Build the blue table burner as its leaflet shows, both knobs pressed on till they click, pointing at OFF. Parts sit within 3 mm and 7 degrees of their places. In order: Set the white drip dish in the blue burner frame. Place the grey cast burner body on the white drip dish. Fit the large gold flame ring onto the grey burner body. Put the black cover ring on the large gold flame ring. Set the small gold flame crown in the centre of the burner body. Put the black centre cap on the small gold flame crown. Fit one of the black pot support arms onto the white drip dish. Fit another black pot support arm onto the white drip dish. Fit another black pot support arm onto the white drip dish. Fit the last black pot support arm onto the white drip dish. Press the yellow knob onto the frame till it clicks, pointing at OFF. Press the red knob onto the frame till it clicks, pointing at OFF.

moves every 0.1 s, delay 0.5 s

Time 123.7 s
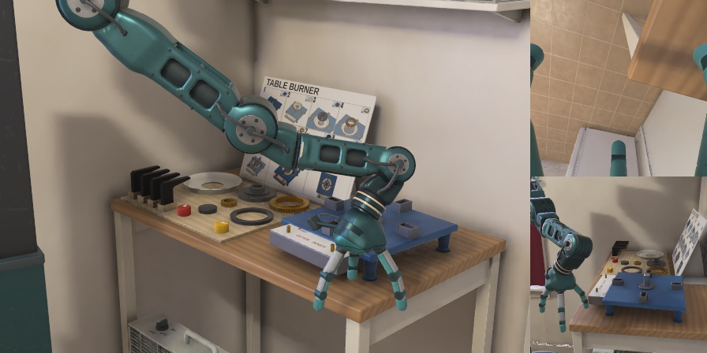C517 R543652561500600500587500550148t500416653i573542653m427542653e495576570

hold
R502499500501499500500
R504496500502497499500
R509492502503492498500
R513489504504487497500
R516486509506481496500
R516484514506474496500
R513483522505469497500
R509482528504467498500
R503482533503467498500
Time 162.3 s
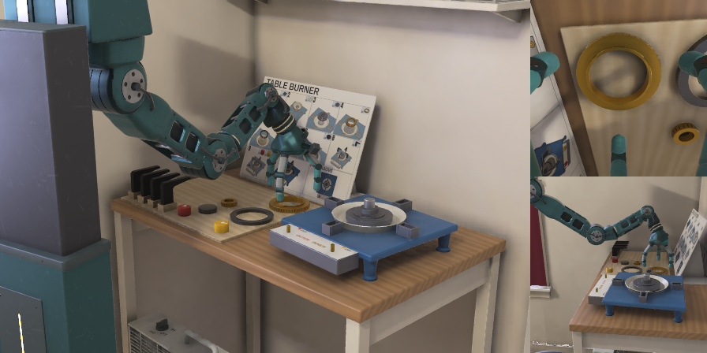C517 R517648703500600500401500483125t500430652i561535653m438536652e467612647

R498513500500499499500
R499517500
R499517500
R500514500
R500510500
R500507499
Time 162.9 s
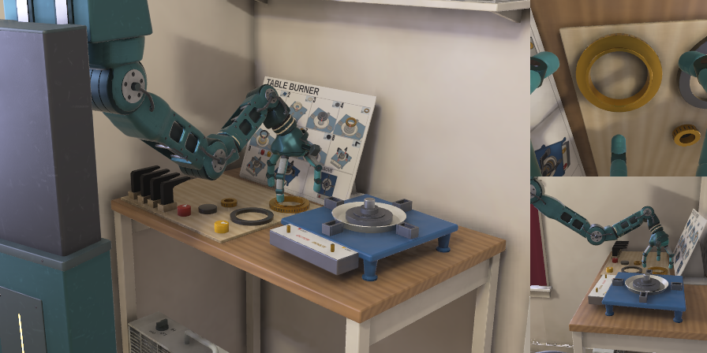C517 R517649703500600500401500483125t500430652i561535653m438536652e466613647

hold
R500501500
hold
hold
Rt500505500i495497500m506497500
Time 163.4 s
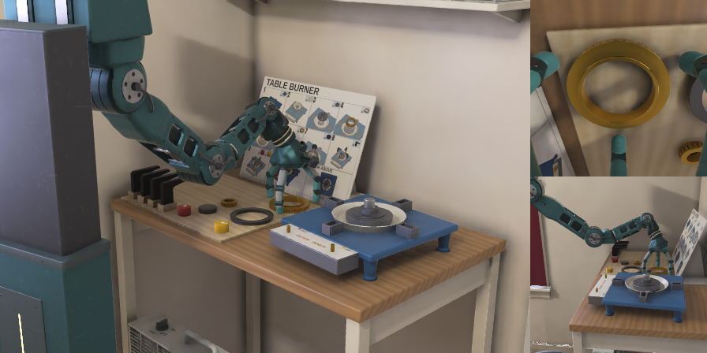C517 R516657703501600500402501482125t500430652i561535653m438536652e465615646

Rt500510500i490494500m511494500
Rt500510500i490494500m512493500
Rt500508500i489494500m512493500
Rt500505500i490494500m505497500
Rt500496500i495497500m501499500
Rt500496501m505497501
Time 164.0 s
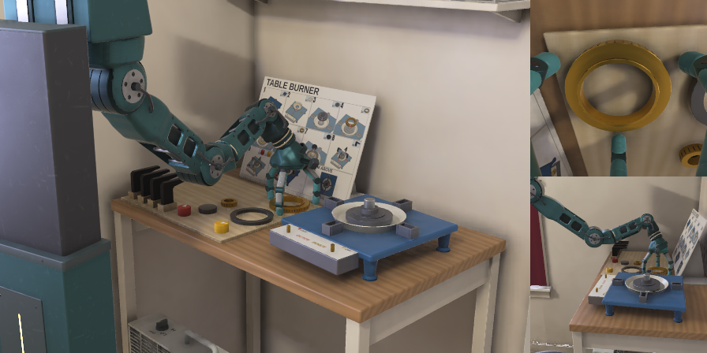C517 R516657703500600500402500482115t500435652i558533652m443533652e465615646

Rt500501501i491495500m510494500
Rt500509500i485491499m516491499
Rt500510500i484491499m517490499
Rt500507500
Ri484491499
hold
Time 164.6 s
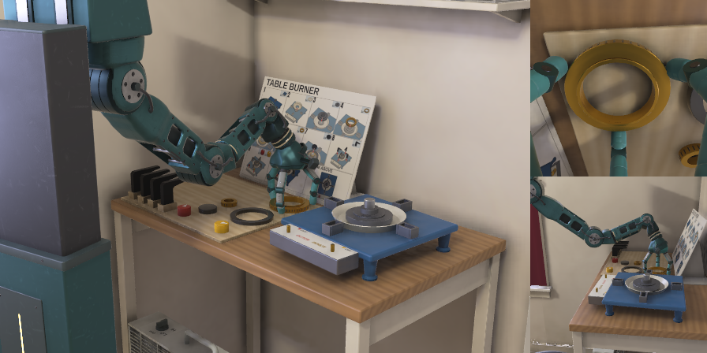C517 R516657703500600500402500482101t500438653i550529652m451528652e465615646

hold
R501499500
R501494500
R502485498500501500500
R503475496500502500500
R508470488499505500500m516491498
R515470479499509499500
R523471470499512499500
R528471462499515499500
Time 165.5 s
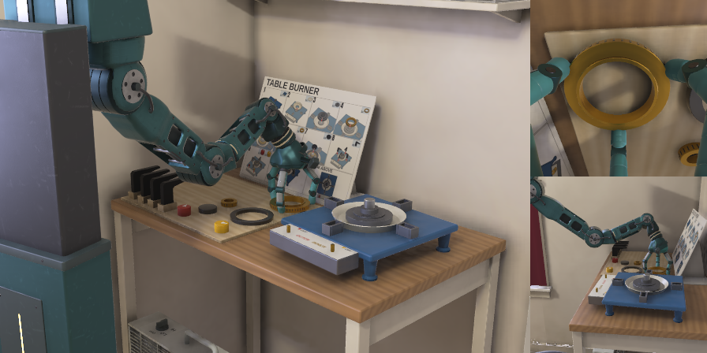C517 R517655703500600500401500483098t500440653i549528652m452528653e465615646

R531471458498517498500
R532473455498518498500
R532475453498519499500
R532480451499519499500
R532483451499520499500
